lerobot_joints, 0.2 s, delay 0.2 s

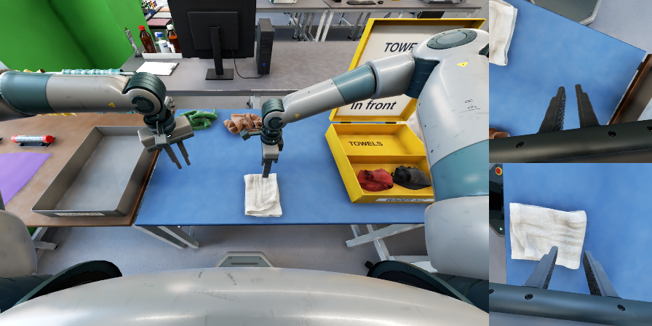R joints 99 24 -117 116 -89 65 -1, 493 -82 99, -6 1 -100, 100 -1 -6, 50. L joints 96 49 -98 131 -90 85 -68, 458 214 192, 0 0 -100, -49 87 0, 20. Torso joints 739. Base. Head 0 54. Camera 128 1 654, 58 0 -81, 0 -100 0
{"right_j1.pos": 98.9, "right_j2.pos": 24.3, "right_j3.pos": -117.3, "right_j4.pos": 115.6, "right_j5.pos": -89.4, "right_j6.pos": 64.9, "right_j7.pos": -1.1, "right_grip.pos": 39, "left_j1.pos": 96.1, "left_j2.pos": 48.9, "left_j3.pos": -98.0, "left_j4.pos": 131.5, "left_j5.pos": -89.6, "left_j6.pos": 84.8, "left_j7.pos": -68.2, "left_grip.pos": 16, "t1.pos": 738.7, "forward.pos": 0.0, "left.pos": 0.0, "turn_left.pos": 0.0, "pan.pos": 0.0, "tilt.pos": 54.4}

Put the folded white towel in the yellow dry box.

{"right_j1.pos": 93.5, "right_j2.pos": 22.9, "right_j3.pos": -118.1, "right_j4.pos": 107.3, "right_j5.pos": -87.8, "right_j6.pos": 64.0, "right_j7.pos": -8.1, "right_grip.pos": 39, "left_j1.pos": 96.1, "left_j2.pos": 49.0, "left_j3.pos": -98.0, "left_j4.pos": 131.5, "left_j5.pos": -89.6, "left_j6.pos": 84.8, "left_j7.pos": -68.2, "left_grip.pos": 16, "t1.pos": 738.7, "forward.pos": 0.1, "left.pos": -0.2, "turn_left.pos": 0.0, "pan.pos": 0.1, "tilt.pos": 54.3}
